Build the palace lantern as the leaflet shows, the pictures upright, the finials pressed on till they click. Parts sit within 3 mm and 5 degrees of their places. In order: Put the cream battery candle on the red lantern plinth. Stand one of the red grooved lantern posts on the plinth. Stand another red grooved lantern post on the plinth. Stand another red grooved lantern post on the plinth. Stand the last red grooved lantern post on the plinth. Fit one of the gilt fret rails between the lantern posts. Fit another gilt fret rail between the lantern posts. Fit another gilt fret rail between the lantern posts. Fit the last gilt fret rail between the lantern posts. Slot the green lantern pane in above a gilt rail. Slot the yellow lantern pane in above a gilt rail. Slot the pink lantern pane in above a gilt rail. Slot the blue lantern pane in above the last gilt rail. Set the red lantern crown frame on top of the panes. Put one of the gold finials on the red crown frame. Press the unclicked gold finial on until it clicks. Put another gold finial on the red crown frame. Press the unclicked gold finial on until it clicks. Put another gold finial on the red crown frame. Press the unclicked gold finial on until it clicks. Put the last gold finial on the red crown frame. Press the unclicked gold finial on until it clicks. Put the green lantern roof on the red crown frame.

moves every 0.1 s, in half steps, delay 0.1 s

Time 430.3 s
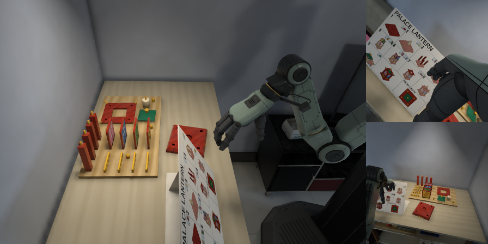C541 R553645394500600500404500472115t519487648i527625649m505626650r484626645e633655401

hold
B504500500
B513500500
B520500500
B517500500
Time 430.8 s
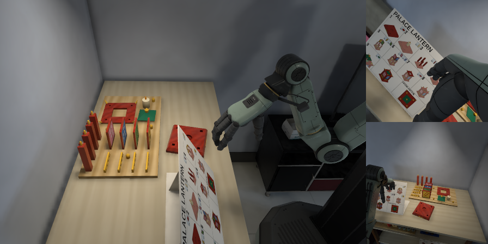C541 R549644393500600500404500472115t519487648i527625649m505626650r484626645e628655399

hold
hold
hold
hold
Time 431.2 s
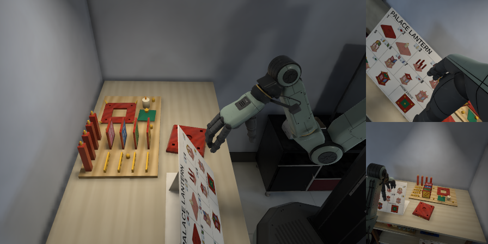C541 R548644392500600500404500472115t519487648i527625649m505626650r484626645e626655399

hold
hold
hold
hold
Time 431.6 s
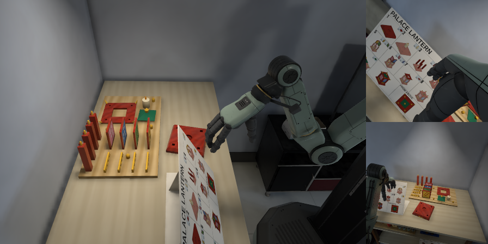C541 R547645392500600500404500472115t519487648i527625649m505626650r484626645e626655399

R483486506500502506500t500502501i500497501m500497500r500497500
R457476510502502510500t500506501i500494501m500494500r500494500
R431476510503504509500t500509501i500491501m500491500r500491500
R409478508502508506500t500510501i500491500m500490500r500490500
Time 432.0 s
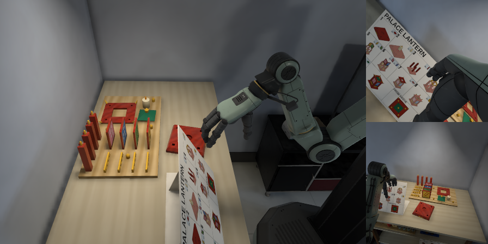C541 R538641394495600501404495474106t520493649i527618651m505619650r484620645e621652400

R399478497502508495500t500510500i500491499m500489500r500490500
R396480485501508487500t500510500i500490500m500489500r500490500
R404482465502510482500t500510500i500490500m500490500r500490500
R416482450501510480500t500510500i500490500m500490500r500489500
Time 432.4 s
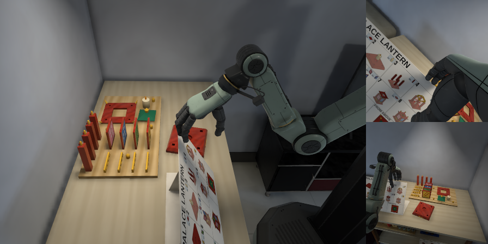C541 R516636391505600502402505480080t520506649i527605650m505605650r484606645e602638397

R432482436499510479500t500510500i500490500m500490500r500489500
R447484426498510477500t500509500i500490500m500489500r500489500
R460488421499508475500t500509500i500489500m500489500r500490500
R470496426501506474500t500509500i500489500m500489500r500490500
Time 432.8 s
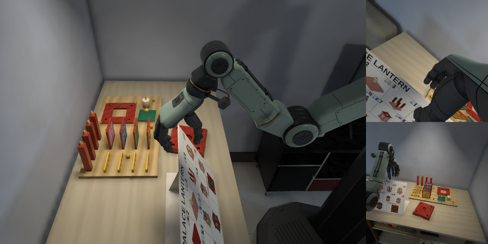C541 R504633375525597501404525487054t520518649i527592650m505592650r484592645e587621388

R479502431501506474500t500509500i500495500m500495500r500495500
R484510440501506474500t500503500i500496500m500496500r500495500
R490516450502504476500t500504500
R496526465502502482500t500503499i500496499r500498500
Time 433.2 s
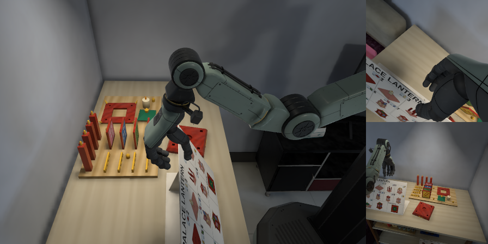C541 R501635361547588501412547491039t520526649i527584650m505584650r484584645e579605380

R498534484501500491500t500501500i500499500
R500526494t500501500i500501500
Ri500501500
hold
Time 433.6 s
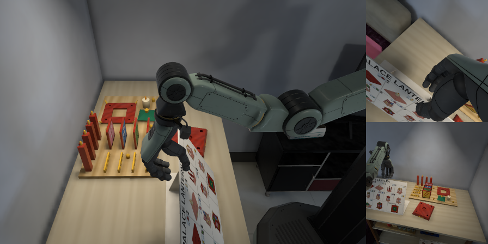C541 R501640359549587501413549491037t520528649i527584650m505584650r484584645e579603379

R500500500500502500500
hold
Rt500501500m500499500r500499500
R506514500t500505500i500497500m500496500r500496500
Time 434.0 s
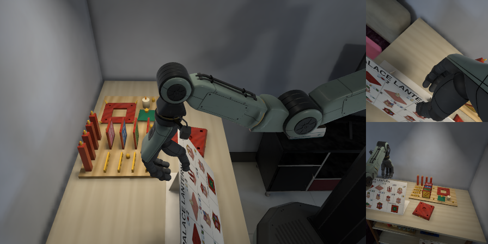C541 R501640359549587501413549492036t520528649i527584650m505584650r484584645e579603379

R515534501t500506500i500496500m500495500r500495500
R522542501501500497500t500505500i500496500m500495500r500495500
R522538501t500505500i500496500m500495500r500495500
R513526501t500504500i500496500m500495500r500495500
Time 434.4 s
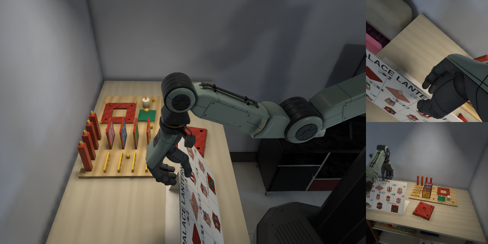C541 R505648359550587501414550492024t520535649i527579650m505578650r484578645e582611379

Rt500504500i500496500m500495500r500495500
R500500500t500505500i500496500m500495500r500495500
Rt499505500i500496500m500495500r500495500
Rt499505500i500496500m500495500r500495500
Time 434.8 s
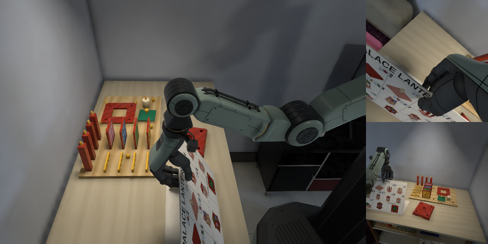C541 R506649360550587501414550492011t519541649i527573650m505570650r484570646e583612379

Rt500505500i500496500m500495500r500495500
Rt500505500i500495500m500495500r500495500
Rt500505500i500495500m500495500r500495500
Rt500505500i500495500m500495500r500496500
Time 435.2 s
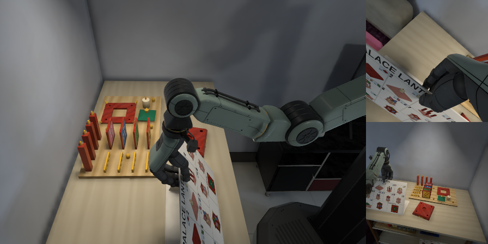C541 R505649360550587501414550492001t519546649i527568650m505566651r484565646e583612379

Rt500501499i500495500m500500499
R503500501t500504499i500498500m500497499
Rt501514496i500495498m500495498r500498499
Rt502523492i500490495m500492497r500497498
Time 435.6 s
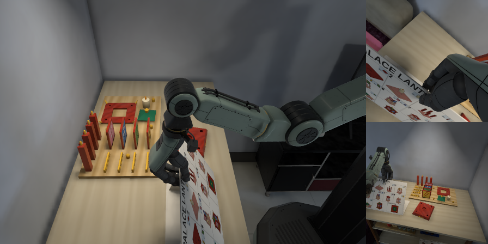C541 R506649360550587501414550492000t520548649i527565650m505564651r484563646e583612379

Rt503528489i499486494m501491496r501496498
hold
Rt503527489
R499498498
R500498483
R501496463
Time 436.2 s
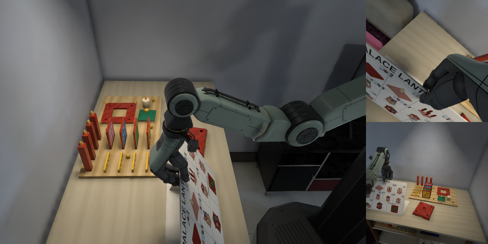C541 R506649358550587501414550492000t520549649i526565650m506564651r484563645e583612378

R504496447501500502500
R503496439
R504498435
R504498435
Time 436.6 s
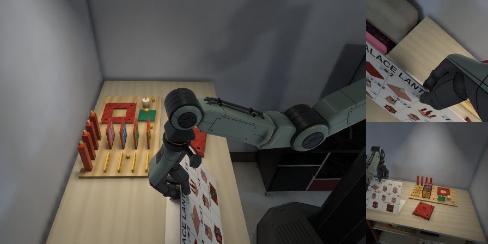C541 R506649345549587501413549492000t520549649i526565650m506564651r484563645e583610372

R503500445498500501500
R504502458
R504502475
R501500491
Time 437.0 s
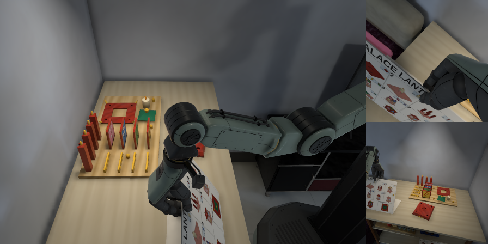C541 R507649336549587501413549491000t520549649i526565650m506564651r484563645e584608367

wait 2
Rt502517493i500491496m500494497r500498499
R500502500t500504498i500498499m500499499r500499500
Rt500499500i500501500m500501500r500501500
hold
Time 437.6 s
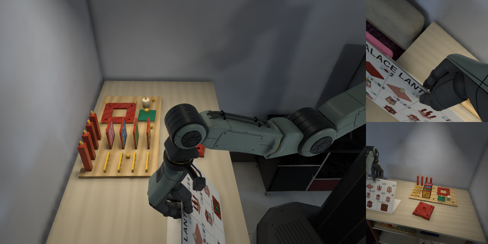C541 R507649336549587501413549491000t520546649i527567650m505565651r484563645e584608367

Ri500501500m500501500r500502500
R500498500t500500499i500501500m500501500r500502500
R494488500t500497500i500504500m500504500r500504500
R487476500t500492500i500507500m500507500r500508500
R481466501t500490500i500509500m500509500r500510500
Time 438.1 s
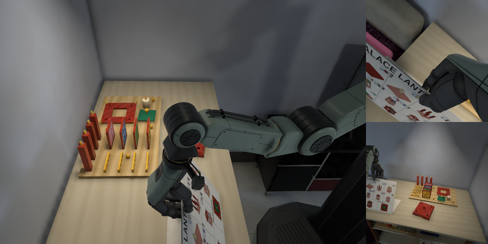C541 R506647336549587501413549492008t519543649i527571650m505569651r484568645e582605366

R478462499t500490499i500510500m500510499r500511500
R478462499t500490499i500511500m500510499r500511500
R483470500t500493500i501507500
R492484501i501502500
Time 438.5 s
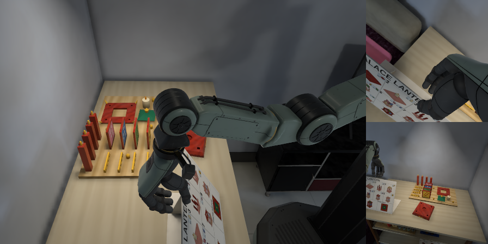C541 R501639336549587501413549492033t519531648i527584650m505581650r484582645e578595366

R497494499
Ri500499500
hold
R500498500
R501482502
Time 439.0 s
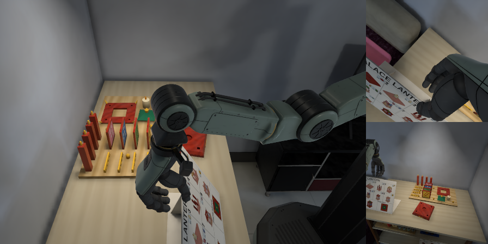C541 R501638335549587501413549492034t519529649i527583650m505582650r484583645e578595366

R501466502
R500474500
hold
hold
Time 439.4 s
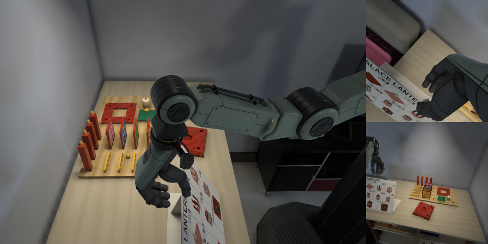C541 R501633336549587501413549492034t519529649i527583650m505582650r484583645e578593366

R500500500
B500500499
B500500493
B500500482
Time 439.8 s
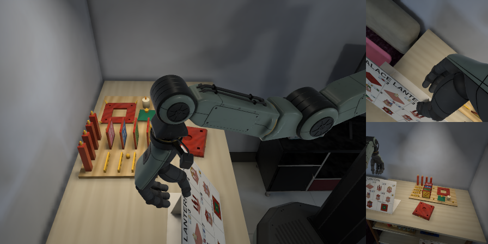C541 R501633336549587501413549492034t519529649i527583650m505582650r484583645e577593367

B500500469
R498500505 B500500458
B500500450
B500500445
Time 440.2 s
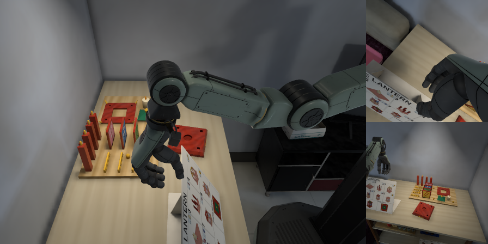C541 R495633357549587496413549501034t519529649i527583650m505582650r484583645e574592381

R501498502 B500500443
B500500444
B500500448
B500500455
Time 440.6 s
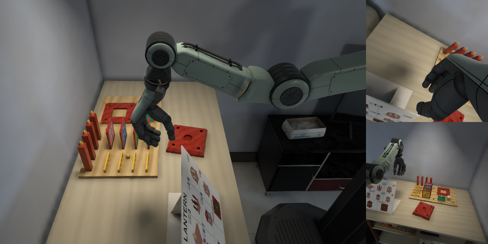C541 R490633396547587486415549518034t519529649i527583650m505582650r484583645e573592401

R500500497 B500500464
B500500475
R500500494 B500500488
R500500494 B504500501
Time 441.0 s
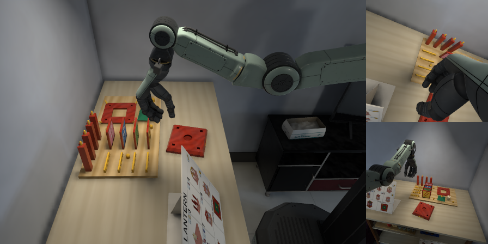C541 R491633412546587482416549525034t519529649i527583650m505582650r484583645e573593411

B512500512
B523500521
B533501529
R493506498 B542501537
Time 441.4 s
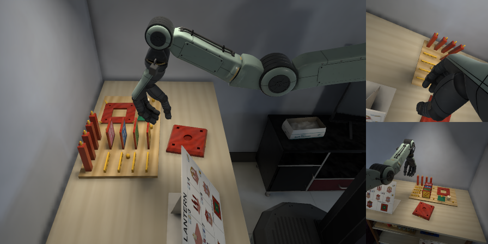C541 R484632403546587484415549521034t519529649i527583650m505582650r484583645e563593404

B549502542
R499500496 B553502546
R499500496 B556503548
B556503549
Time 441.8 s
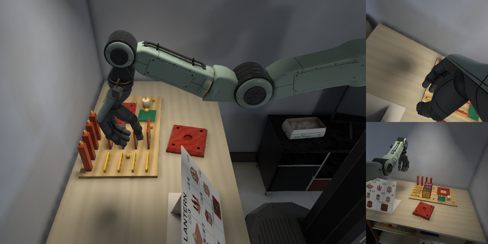C541 R462633375548587491413549509034t519529649i527583650m505582650r484583645e541593387

B555503546
B551502542
B545502537
B537501532
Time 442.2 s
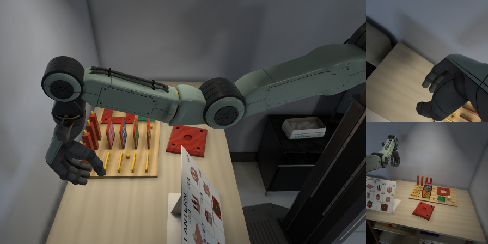C541 R444634343549587498413549497034t519529649i527583650m505582650r484583645e521593367

B528501524
R504496505 B517501515
B507501506
hold
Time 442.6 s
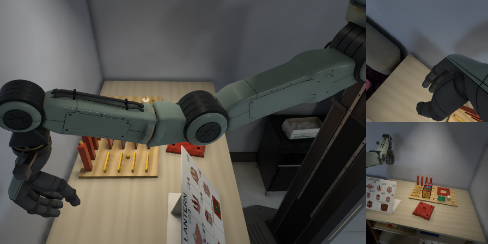C541 R437634328549587501413549491034t519529649i527583650m505582650r484583645e514593359

R504496505
hold
hold
hold
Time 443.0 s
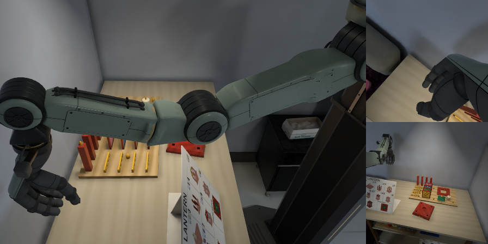C541 R438633329549587501413549491034t519529649i527583650m505582650r484583645e514593360

hold
hold
R500498500
hold
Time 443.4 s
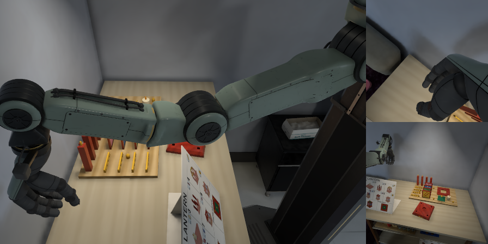C541 R438633329549587501413549491034t519529649i527583650m505582650r484583645e514593359

B500500500
Rt500496501i499506502m500496498r500499500
Rt500483502i497520503m501481484r500486492
Rt500470501i494533500m502472464r501469472
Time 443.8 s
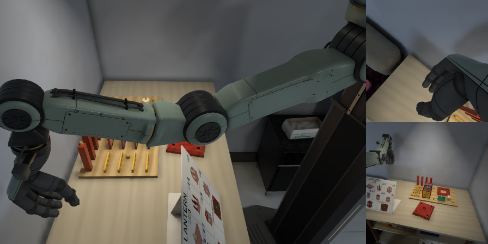C541 R438633329549587501413549491038t519526649i527587651m505579648r484582645e514593359

Rt501466498i494532496m502478452r502468447
Rt500475497i495521496m502491461r501482451
Rt500487497r501497471
Rm500500492r501500490
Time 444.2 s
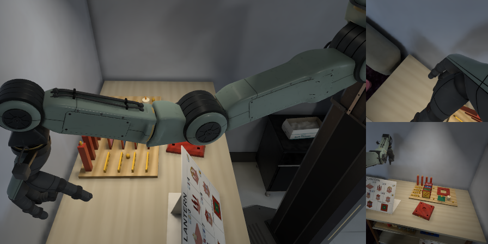C541 R438633329549587501413549491080t519489648i520624649m508553594r486547588e514593359

Rr501501494
Rr500501496
hold
hold
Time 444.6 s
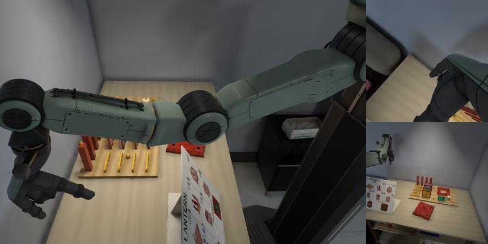C541 R438633329549587501413549491083t519487647i519625648m508552590r486548580e514593359

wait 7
R499504526501502502500t500504501i500495501
R496508555499506504500t500509502i500490502
R493512581499510504500t500512501i500488501
R492512601500512506500t500512500i500489500
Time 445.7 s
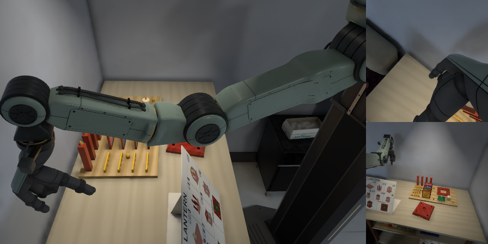C541 R437635340546589499412546495069t520496649i519615650m508552590r486548580e515599365

R493514609501512508500t500510500i500490500
R495516608501512508500t500510500i500490500
R497516608500512506500t500510500i500490500
R499516607502512506500t500511500i500494500
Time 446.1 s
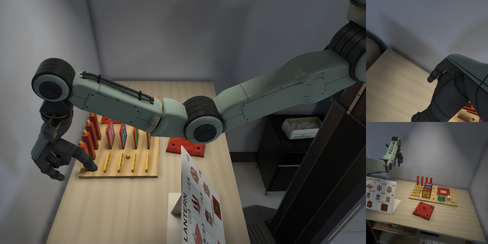C541 R435638361541591495409541503051t520507649i519603650m508552590r486548580e517610378

R501516608503512508500t500504500i500494500
R501516608503514508500t500503500
R503516607503514508500
R506514609503512508500t500512499i501489499m500500497r500500497
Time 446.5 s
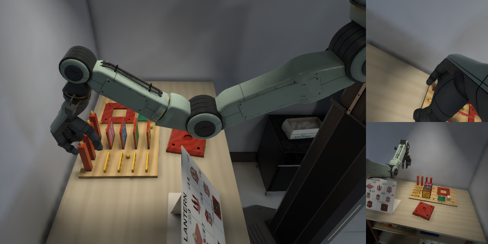C541 R435641385535593492407535513040t520515649i519596650m508552590r486548580e521616391

R509516607503512508500t500502500i500499500m500500499r500500499
R509516607503512508500m500500501
R511516607503512508500r500500501
R513514606503514509500i500502500
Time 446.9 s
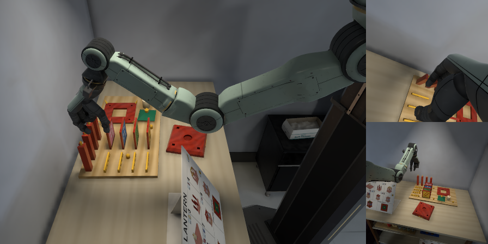C541 R437645409528595491407530522036t520518649i520594650m508552589r486548579e525621402

R516516607505514509500
R517516606505512507500
R519516606503512508500
R519514606505514507500
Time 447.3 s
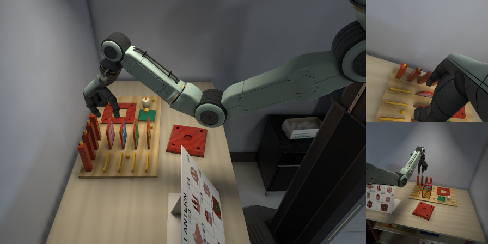C541 R440649434521597490408523532037t519517649i520595650m508552590r486548579e531625413

R521514605505514507500
R523516604505512509500
R527516603505512509500
R529516602505514507500
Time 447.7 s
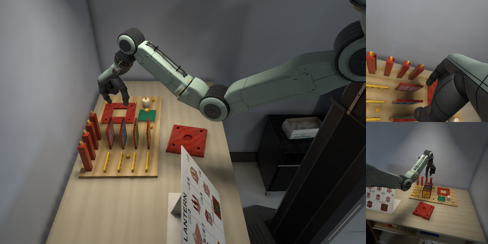C541 R444652457514599491411517542037t519517649i520595650m508552590r486548579e536627422

R529516602506514506500
R529516602507514508500
R533514603505514509500
R535516602506512506500
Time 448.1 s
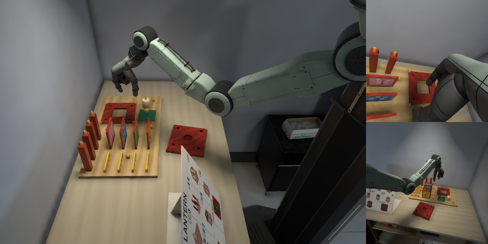C541 R451656481508599494415510552037t519517649i520595650m508552590r486548579e542628431

R536520600506512506500
R535528596506512506500
R535544590506512506500
R531558580506512506500
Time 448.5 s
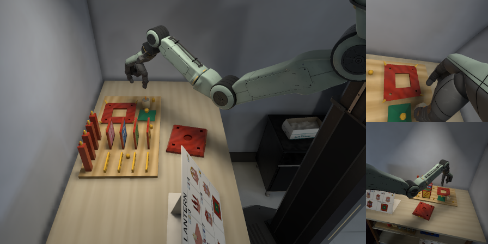C541 R458661503503600497420505560037t519517649i520595650m508552590r486548579e548628439

R524576559504508505500
R516588539503506503500
R509580520
R503558503
